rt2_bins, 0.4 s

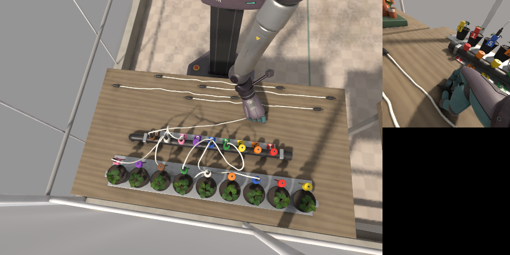R 477 203 -4, -14 35 -93, 93 36 0, 3, tips 18 34 106, 18 60 107, 6 44 74, -10 40 66, -21 39 60. Base. Camera 865 16 909, -30 -11 -95, -15 99 -7

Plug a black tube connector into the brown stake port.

0 128 128 128 128 128 128 254 130 143 118 131 114 117 128 128 126 128 128 126 128 128 126 128 128 128
